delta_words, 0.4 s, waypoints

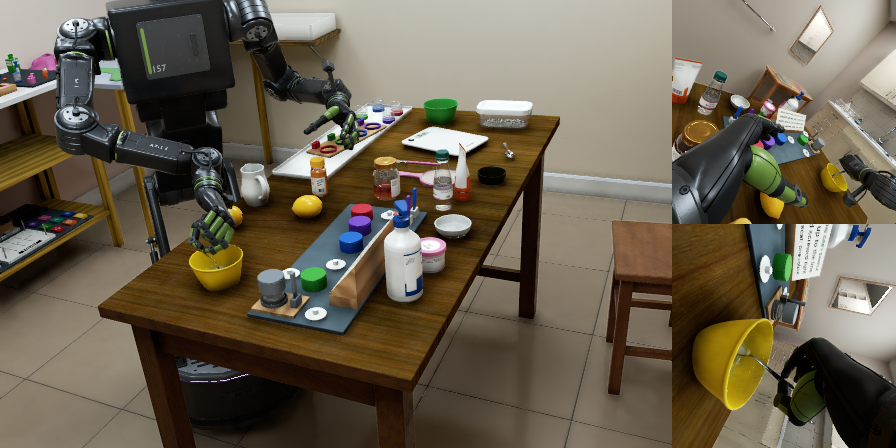R -337 666 1244, -47 53 -70, 83 1 -55, 0, tips 18 36 106, 19 54 108, 6 44 67, -10 41 60, -22 40 54. L -73 571 1641, -57 26 -78, -81 -1 59, 96, tips 15 10 124, 21 -103 125, 4 -104 125, -12 -104 122, -28 -101 104. Base. Camera 1514, -4 45 89, 100 9 0

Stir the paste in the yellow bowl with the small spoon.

R left 33 up 1 away 7 tipaway 0t500504498i501496498m500500500r500500500l500500500 L left 1 up 1 tipaway 0t500500500i500500500m500499501r500500500l500498499 B500500500
